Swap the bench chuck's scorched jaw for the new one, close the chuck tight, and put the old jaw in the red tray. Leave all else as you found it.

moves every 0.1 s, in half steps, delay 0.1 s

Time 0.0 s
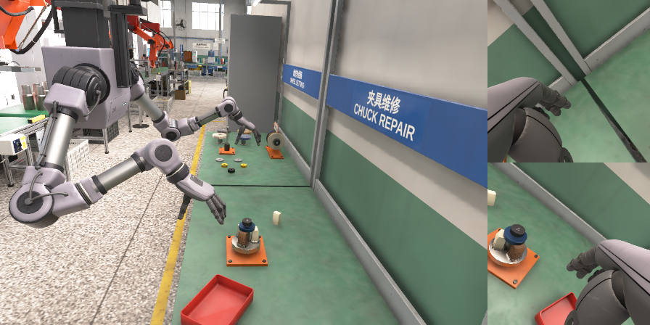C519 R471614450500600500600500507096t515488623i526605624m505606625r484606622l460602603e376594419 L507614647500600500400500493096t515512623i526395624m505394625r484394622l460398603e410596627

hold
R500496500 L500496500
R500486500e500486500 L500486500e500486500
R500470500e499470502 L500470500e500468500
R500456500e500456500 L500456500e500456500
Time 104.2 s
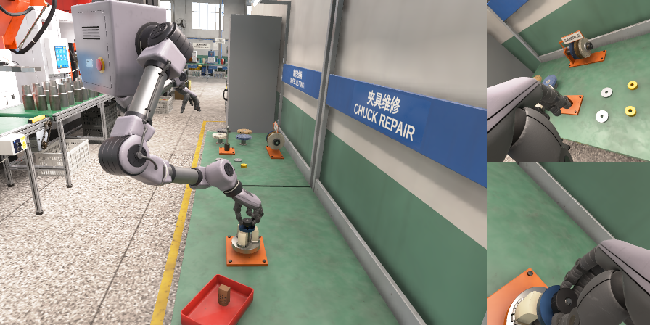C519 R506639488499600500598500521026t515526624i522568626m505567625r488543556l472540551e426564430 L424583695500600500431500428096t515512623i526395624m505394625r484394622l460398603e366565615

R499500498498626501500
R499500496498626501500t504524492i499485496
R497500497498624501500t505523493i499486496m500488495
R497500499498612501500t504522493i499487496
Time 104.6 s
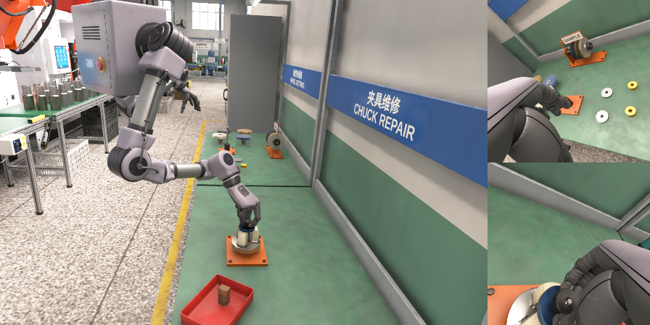C519 R506639488500600501578501437026t514526624i522567626m505567625r488543556l472540551e422577454 L424583695500600500431500428096t515512623i526395624m505394625r484394622l460398603e366565615

R497500499497594503500t505520494i499488496m500489496
R495500498497560503500t507519495
R495500498499526503500i499489497
Rt510520494
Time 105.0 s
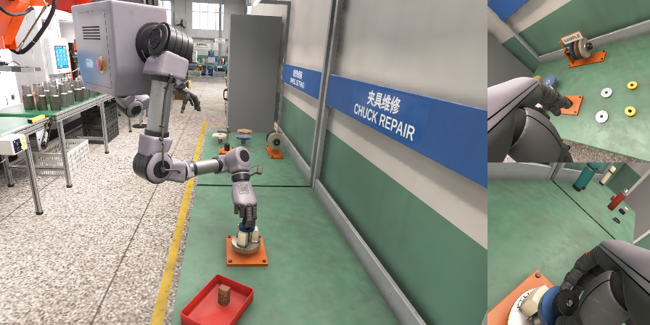C519 R507639488501600500524500403026t510526624i522566625m505568626r488543556l472540551e434583466 L425583695500600500431500428096t515512623i526395624m505394625r484394622l460398603e366565615

Rt511520494
Rt509517495i499491497m500490496
Rt503507499i500496499m500497499
R498500501500500500500t498500500i500499500m500502501
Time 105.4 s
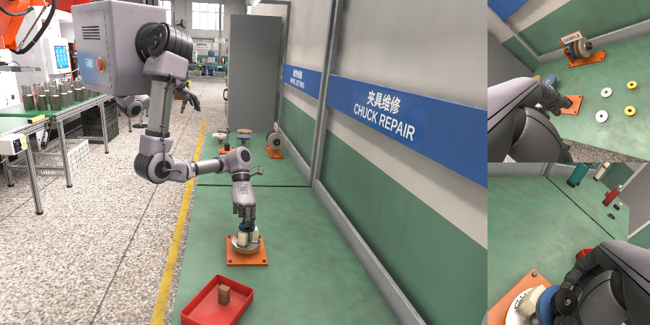C519 R506639488500600500521500402026t512525624i522567626m505566625r488543556l472540551e434583467 L424583695500600500431500428096t515512623i526395624m505394625r484394622l460398603e366565615

Rt498500500i500499500
R498500501500498500500t499500500i500500499m500502500
Rt499499500m500502500
R498496501500496500500
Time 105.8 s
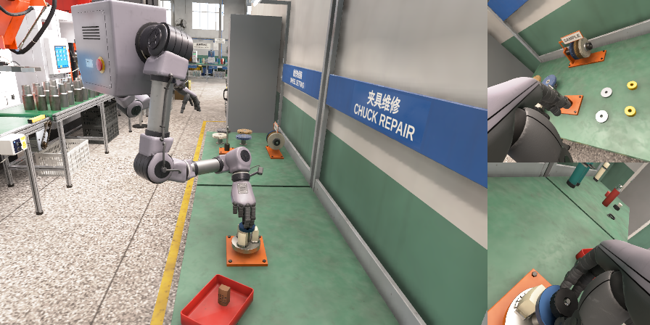C519 R506639488500600500522500402030t511524624i522569626m505568626r488543556l472540551e434583467 L424583695500600500431500428096t515512623i526395624m505394625r484394622l460398603e366565615

R500482500500488500500t499496500i500503500m500504500
R500466500500478500500t502494500i501508500m500507500r500498504l500499504
R493448498500464500500t504491500i501511500m500510499r500497506l501498505
R482436498500448500500t504490500i501511500m500510499r500498507l501498506
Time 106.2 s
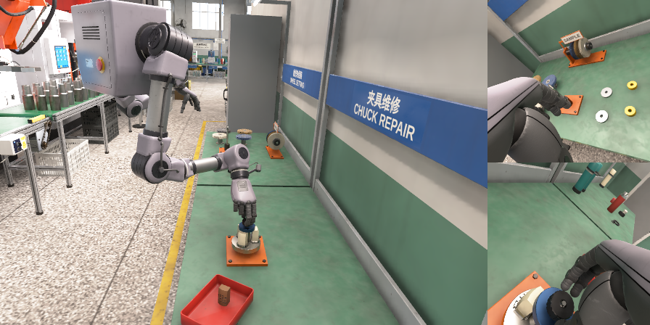C519 R506635488500600500530500405037t510520624i523572625m505573626r488542557l472540552e432582465 L424583695500600500431500428096t515512623i526395624m505394625r484394622l460398603e366565615

R476430499500438500500t503490500i501510500m500511500r500499506l500499505
R473434497500436500500t501490500i501509500m500510500r500500504
R476448499500444500500l500500502
R478470498500460500500m500503500r500500501
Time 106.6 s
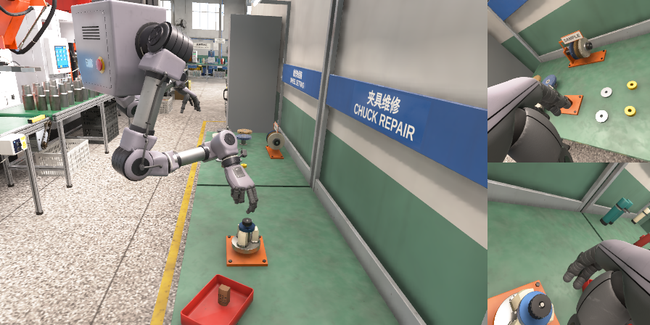C519 R502622488500600500566500425063t515508624i524586625m505586625r489540565l473538558e419577459 L424583695500600500431500428096t515512623i526395624m505394625r484394622l460398603e366565615

R485488499502478499500r500500501
Rt501499500
hold
hold
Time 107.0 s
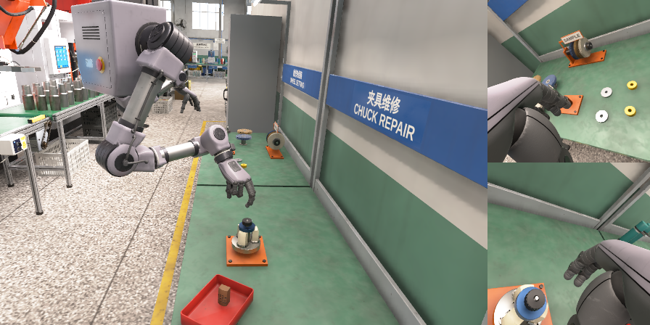C519 R498618488500600500579500438070t515504624i524589625m505590625r489540566l473538559e411573456 L424583695500600500431500428096t515512623i526395624m505394625r484394622l460398603e366565615

hold
hold
hold
hold
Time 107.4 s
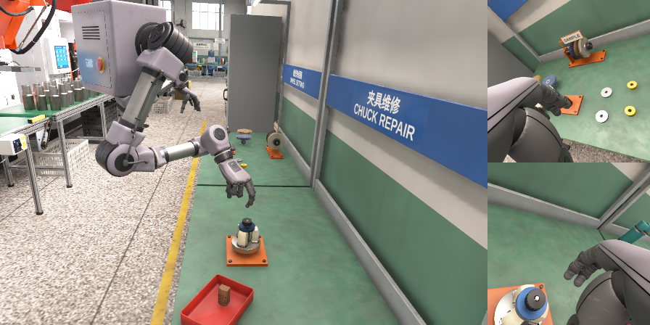C519 R498618488500600500579500438070t515504624i524589625m505590625r489540566l473538559e412573456 L424583695500600500431500428096t515512623i526395624m505394625r484394622l460398603e366565615

hold
hold
hold
hold
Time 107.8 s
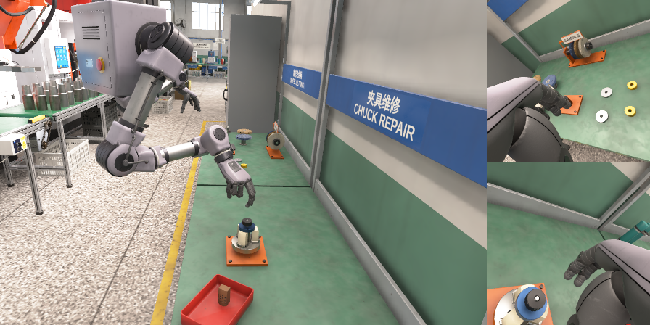C519 R498618488500600500579500438070t515504624i524589625m505590625r489540566l473538559e412573456 L424583695500600500431500428096t515512623i526395624m505394625r484394622l460398603e366565615

done
